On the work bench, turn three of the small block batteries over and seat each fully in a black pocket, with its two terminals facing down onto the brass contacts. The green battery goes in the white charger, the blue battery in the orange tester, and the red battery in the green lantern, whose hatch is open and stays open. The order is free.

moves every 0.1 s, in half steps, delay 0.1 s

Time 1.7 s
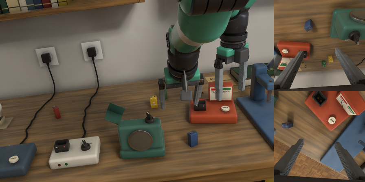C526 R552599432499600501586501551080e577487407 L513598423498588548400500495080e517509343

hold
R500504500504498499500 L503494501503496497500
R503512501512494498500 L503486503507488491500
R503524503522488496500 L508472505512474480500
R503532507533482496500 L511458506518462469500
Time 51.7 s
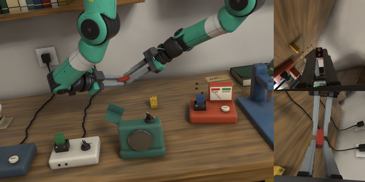C526 R474601486417553515469432567016e563534443 L469601484564538567469432567016e467536424

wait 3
L502500499500500500520
R500500500
hold
hold
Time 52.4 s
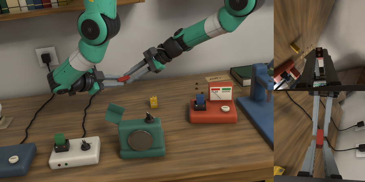C526 R473601486417553516469432567016e563534443 L469601484564538567469432567036e468536424

hold
hold
R507500502 L494496496
R523498507 L484490484
R534498499508490497500 L468482468
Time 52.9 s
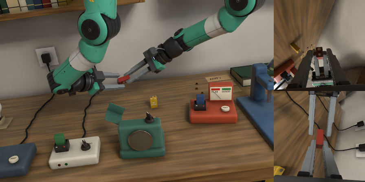C526 R474601486417553515469432567016e564534443 L468601483564538567469432567036e468536424

R535502480522476490500 L451472449
R525506449543460484500 L444468441
R514512423560444478500 L447468444
R509514406571434474500 L461476458
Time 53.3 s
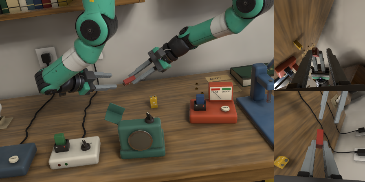C526 R479602480418556511454425547016e568536438 L460596475563538568469432567036e466536422

R508514398578428474500
R513514392578424476500
R519514388577422478500
R525512384576420481500
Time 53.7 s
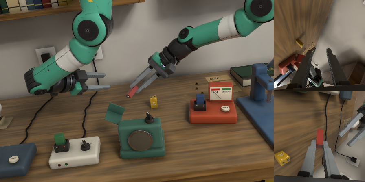C526 R481604464424564505436424491016e574537432 L458595472564538567469432567036e464536421

R527512379572418482500
R523508380571416485500
R513500386569414485500
R499490397571414485500
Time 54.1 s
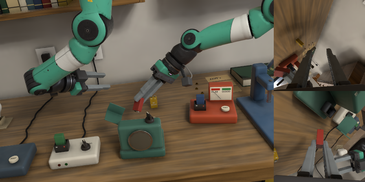C526 R484605443430571498449448431016e581537427 L458595472564538567469432567036e464536421

R485480412571416487500
R478476427572422489500
R470476442569430492500
R471486459559444493500
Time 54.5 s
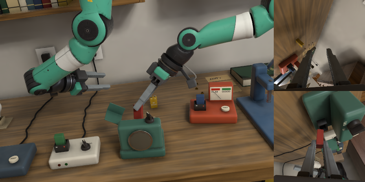C526 R482603433436576498479479404016e579537428 L458595472564538567469432567036e464536421

R476502472545460496500
R486512484528476497500
hold
R497506497
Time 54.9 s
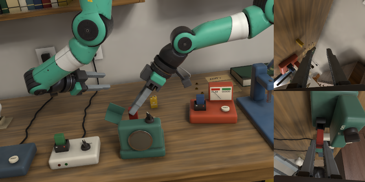C526 R479603429437578502496499400016e576537428 L458595472564538567469432567036e464536421

hold
hold
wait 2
R496504499
R494506500500498500500
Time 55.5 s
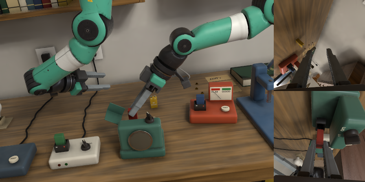C526 R478604429437578502496500400016e575537428 L458595472564538567469432567036e464536421

R492510501
R492512501
R492512501
R494514500
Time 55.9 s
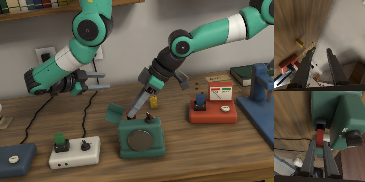C526 R477606429437578502497500400016e573537428 L458595472564538567469432567036e464536421

R494514500
R496514499501500502500
R496514499
R500516500
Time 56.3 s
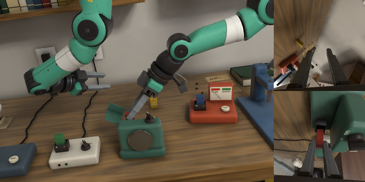C526 R476608429437578502497500400016e572537428 L458595472564538567469432567036e464536421

R500516500
R500516500
R500516500
R500516500
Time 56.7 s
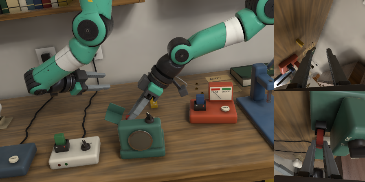C526 R476611429437577502497500400016e571537428 L458595472564538567469432567036e464536421

R500516500
R500514500
hold
hold
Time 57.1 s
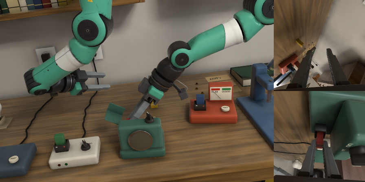C526 R476612429437577502497500400016e570537428 L458595472564538567469432567036e464536421

R500502500
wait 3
R500504500
R500510500
R500514500
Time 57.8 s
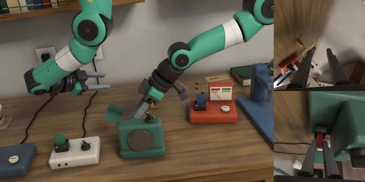C526 R476613429437577502497500400016e569537428 L458595472564538567469432567036e464536421

R500516500
R500514500
R502518499
R502520499
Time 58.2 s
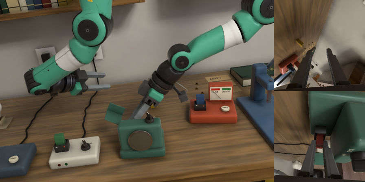C526 R476614429436577502497500400016e568536428 L458595472564538567469432567036e464535421

R502520499499498498500
hold
hold
hold
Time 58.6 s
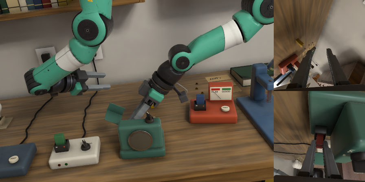C526 R476614429436576502498500400016e569536428 L458595472564538567469432567036e464536421

hold
R500502500499500498500
R502504499499500496512
R502506499
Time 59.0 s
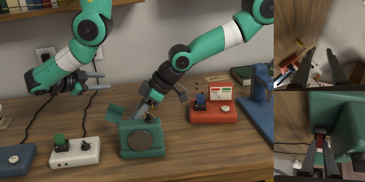C526 R476614429436577501498500400016e569537428 L457595472564538567469432567036e464536421

hold
hold
R500496500
R504480501
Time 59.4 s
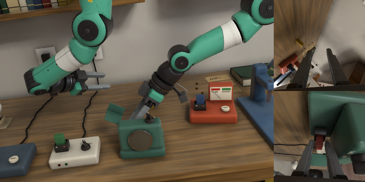C526 R476615429437577501498500400028e568537428 L458595472564538567469432567036e464536421

R511462501
R519440500
R525424500
R529414499
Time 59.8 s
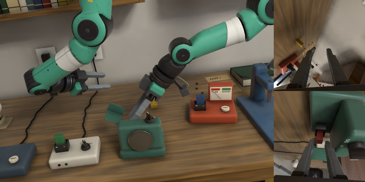C526 R478607429437578501498500400028e574537428 L458595472564538567469432567036e464536421

R529414499
R525428498
R519446500
R511468501
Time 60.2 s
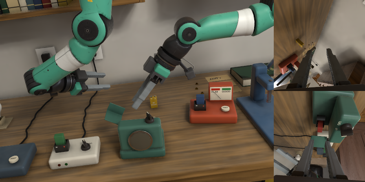C526 R482595429437578501498500400028e581537428 L458595472564538567469432567036e464536421

R504484501
hold
hold
hold
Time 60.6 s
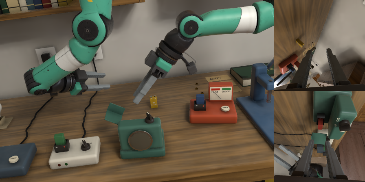C526 R483593429437578501498500400028e582537428 L458595472564538567469432567036e464536421

hold
hold
hold
hold
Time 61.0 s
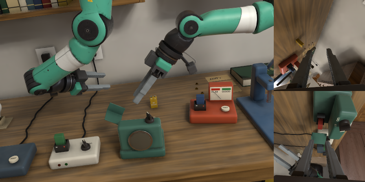C526 R483593429437578501498500400028e582537428 L458595472564538567469432567036e464536421

hold
hold
hold
hold
